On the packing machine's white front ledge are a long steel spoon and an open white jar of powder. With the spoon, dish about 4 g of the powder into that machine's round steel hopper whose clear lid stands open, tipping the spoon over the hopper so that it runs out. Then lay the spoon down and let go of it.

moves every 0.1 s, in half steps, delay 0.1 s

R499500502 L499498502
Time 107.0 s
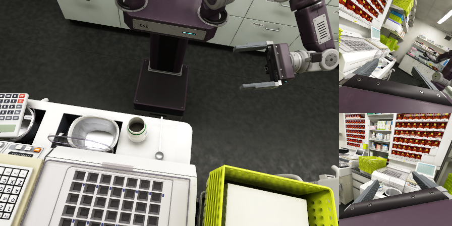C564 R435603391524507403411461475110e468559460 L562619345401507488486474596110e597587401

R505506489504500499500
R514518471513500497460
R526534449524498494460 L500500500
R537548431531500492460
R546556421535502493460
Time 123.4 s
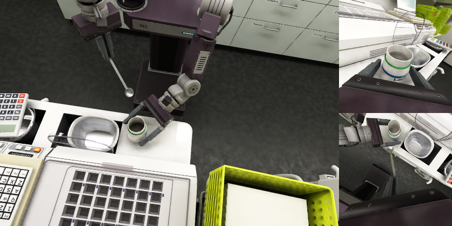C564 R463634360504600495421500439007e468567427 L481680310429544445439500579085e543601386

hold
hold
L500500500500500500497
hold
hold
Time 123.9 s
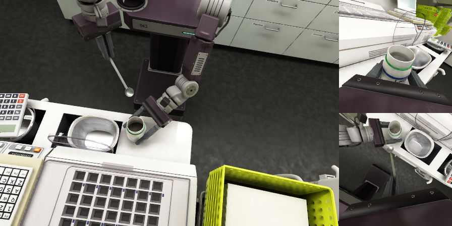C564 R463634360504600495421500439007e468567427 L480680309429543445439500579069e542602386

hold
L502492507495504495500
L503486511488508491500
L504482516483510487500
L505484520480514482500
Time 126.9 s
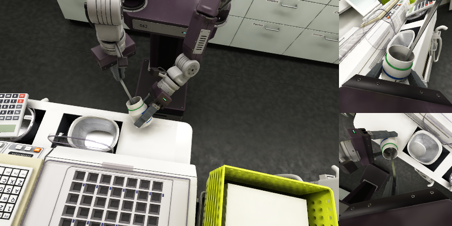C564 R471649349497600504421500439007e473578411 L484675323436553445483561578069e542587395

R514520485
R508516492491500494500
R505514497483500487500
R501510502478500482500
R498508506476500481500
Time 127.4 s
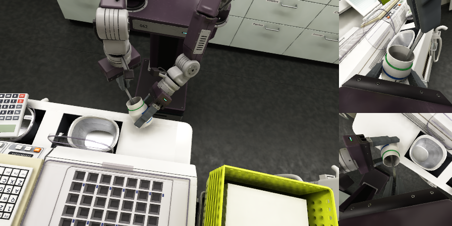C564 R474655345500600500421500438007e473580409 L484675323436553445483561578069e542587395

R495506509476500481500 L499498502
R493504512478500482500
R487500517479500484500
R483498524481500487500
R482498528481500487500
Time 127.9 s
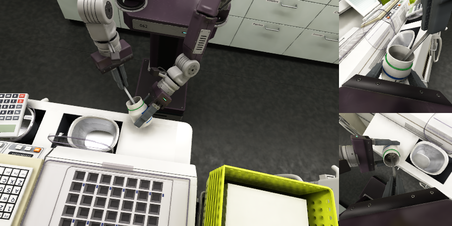C564 R472657348516596479421500438007e468570422 L484675323436553445483561578069e542587395

R479498532481500485500
R479502534482500483500
R477504533480500482500
R478504529479500484500
R480500528481500487500
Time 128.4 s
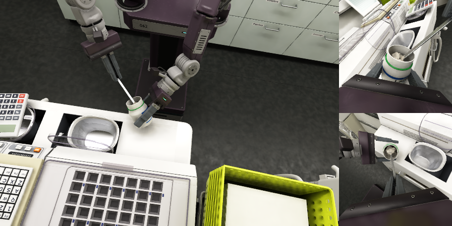C564 R466658356530588462421500439007e463564433 L484675323436553445483561578069e542588395

R480496528484500490500
R483492526486500490500
R488492522489498493500
R492494516493498496500
R495496509497500497500
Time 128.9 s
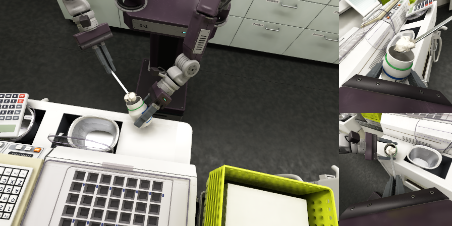C564 R461657362538578450421500439007e460563439 L484675323436553445483561578069e542588395

hold
hold
hold
R501498502498500499500
hold
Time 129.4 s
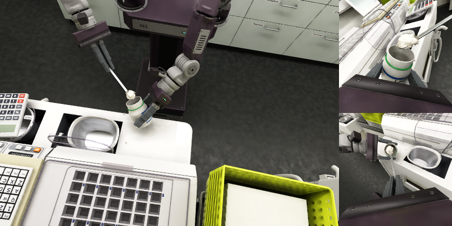C564 R460657363539576449421500439007e459563439 L484675323436553445483561578069e542588395

hold
hold
hold
hold
hold
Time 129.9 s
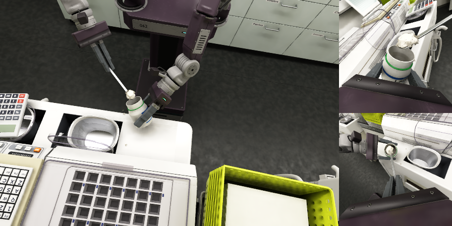C564 R460657363539576448421500439007e459563440 L484675323436553445483561578069e542588395

hold
hold
hold
hold
hold
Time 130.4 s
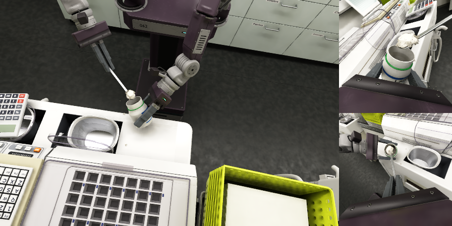C564 R460657363539576448421500439007e459563440 L484675323436553445483561578069e542588395

hold
R485498494499496502500
R467498483499492504500
R448502470498488506500
R435510456498484508500 L500498500501500502500
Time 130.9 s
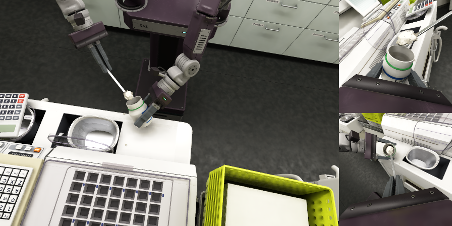C564 R457657362540576449423499437007e457564437 L484675323436553445483561578069e542588395

R430520444497480510500 L499498498504498507500
R429526433494478513500 L500498494508494510500
R428532427493478517500 L499496489512492518500
R433534426493478519500 L496494484515490523500
R442534431494476523500 L496498482517488523500
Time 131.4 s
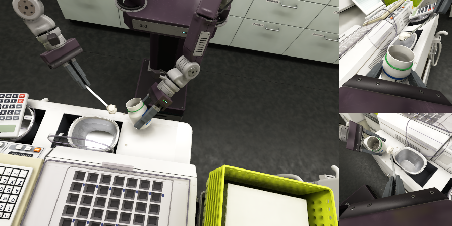C564 R438663346542579456437491423007e443578421 L483675321434551445476554580069e543589394

R451530435491474527500 L496500482519486524500
R465524445490474528500 L498504483519486524500
R479518455490476530500 L496504482519486524500
R489510464490476530500 L498504483519486522500
R496504470490474528500 L498504483519486522500
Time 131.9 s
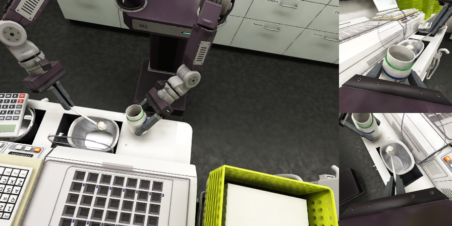C564 R425671330532586460461474412007e437594408 L481676316430546445456532584069e543595390

R499500473491474527500 L498504483520486520500
R502500476489474526500 L498506485520486518500
R506502477489474526500 L497506487516488517500
R506502479487474526500 L499506489513490514500
R507504481485474525500 L500506492512492509500
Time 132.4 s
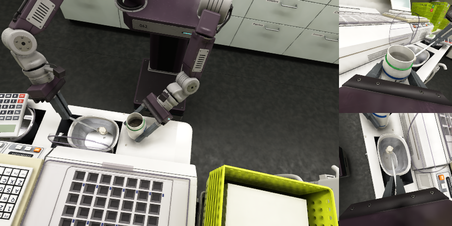C564 R425672322520589459492459409007e441596405 L480678311429543445442508581069e543600387

R507504483485474525500 L501508496509494506500
R506502485483474524500 L500506500
R506500487482474522500 L502500501501500502525
R503498488480476522500 L501498502500500500500
R503496488480476522500
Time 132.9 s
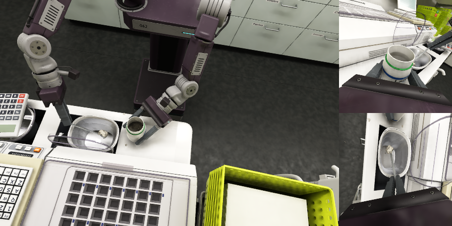C564 R426674317512586450525448418007e445593405 L480680309429543445438499579069e543602386

R505496491478474519500
R504494493477474517500
R502494494475476516500
R503494495476478514500 L503496503
R503494495474478512500 L517488513
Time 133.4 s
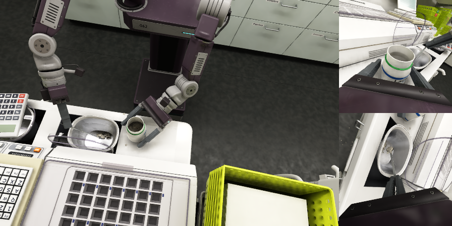C564 R426673314511575435551440438007e445590407 L480680309429543444438500579094e542602386

R502494499472478511500 L533480525
R503494503470480511500 L552470539
R503494505468482512500 L566460549
R504494507468482512500 L574458547500504500500
R505496512466484512500 L580458540500508500500
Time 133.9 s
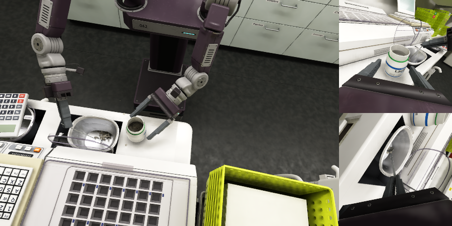C564 R427673314517558420567434466007e440591409 L490674317429543444438500578094e548592390

R505496514464486511500 L584460533502512501500
R504498516463488513500 L587462529502514499500
R507498520463490513500 L590464528502514499500
R508500523465490514500 L590462528501514498500
R508500523468492512500 L590462528501516498500
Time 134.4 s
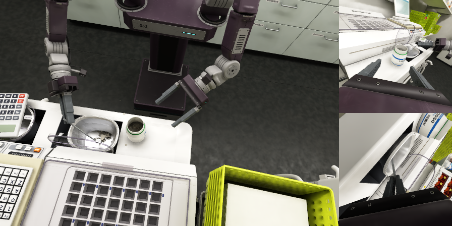C564 R428673317522532408576436496007e434598409 L512664325424544451446500584094e564582396

R507500520473496509500 L590462528501516498500
R505500512484498506500 L590464528502514499500
L590464528502512499500
R501498502 L587462529501512498500
L583464528501514498500
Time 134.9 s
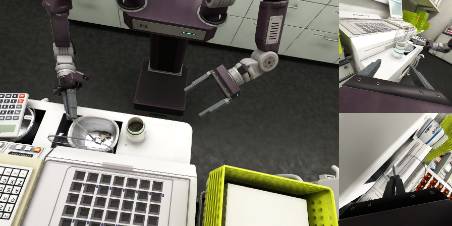C564 R429673321524516404581442511007e430605408 L536654333420545461457500590094e578577402

L570470525501512498500
L553480520502508499500
L528488512
hold
hold
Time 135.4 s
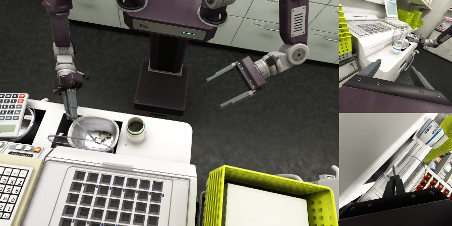C564 R429673321524516404581442511007e430605408 L552647338417547468464499593094e586577405

hold
R502494501503502497500
R503490497506504491500
R502486494510506486500
R501482496512508485500
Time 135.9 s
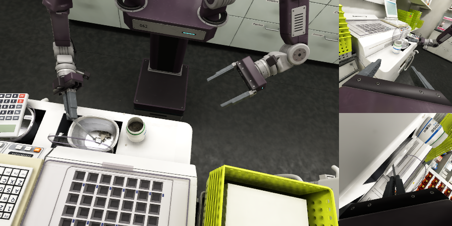C564 R429672320523518404579439508007e431603408 L552647338417547469464499593094e586577405

R499478496513510481500
R495476497516514477500
R494476498519516474500
R494476500520516472500
R491476502520516472500
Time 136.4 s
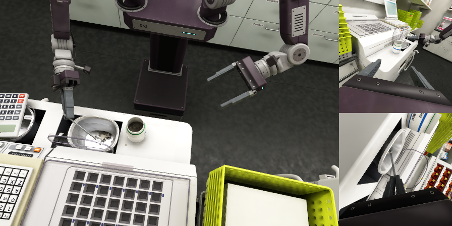C564 R428667319517528405566425490007e436594410 L552647338417547469464499593094e586577405

R491476504519518474500
R495476505519518474500
R496476507517518474500
R500478508517518474500
R504478507517518474500
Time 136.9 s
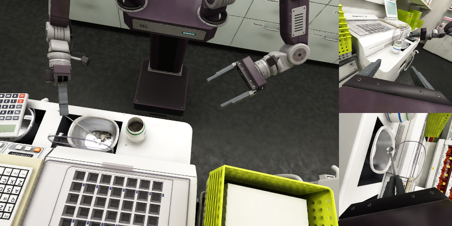C564 R426661320511541409542415467007e441584415 L552647338417547469464499593094e586577405

R510478509517520474500
R516478510518520472500
R524480511518520472500
R530480510517520474500
R536480512515520473500
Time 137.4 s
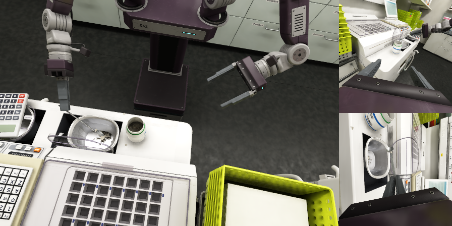C564 R430656322507554416512416447007e448576420 L552647338417547469464499593094e586577405

R538480512514520473500
R542482513514522473500
R546484514514522473500
R550486515512524472500
R553488518510526472500
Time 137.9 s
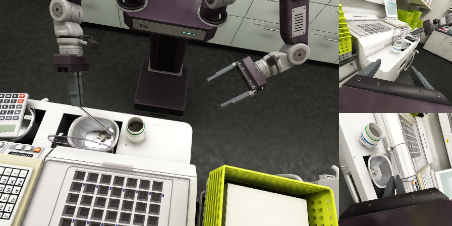C564 R440652325505563423480425437007e457570424 L552647338417547469464499593094e586577405

R557490519510526472500
R559494520509526473500
R563498521507528475500
R567502520505528474500
R571504521505528474500
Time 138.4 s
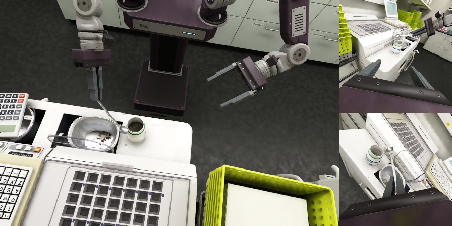C564 R456650329502568427448438441007e465566430 L552647338417547469464499593094e586577405

R569506522504528476500
R559508520505524481500
R545508516502518484500
R540510513500516485500
R546512514498518483500e519500499 Le500500500
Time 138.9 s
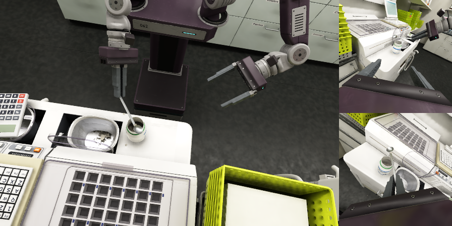C564 R473651334499571430425453454007e472564433 L552647338417547469464499593094e586577405

R559516518499524479500
R574522518499530473500
R573534515499530473500
R563538513498528475500
R557544511499528473500
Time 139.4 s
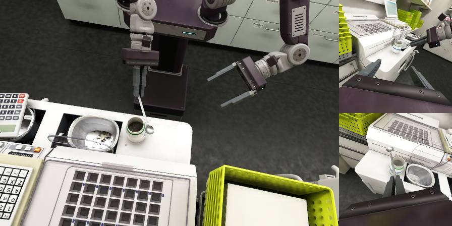C564 R489657337496571429409468473007e479565431 L552647338417547469464499593094e586577405

R554550508497526472500
R552554506497526472500
R547560502499524473500
R538564498500520475500
R525560492503514482500
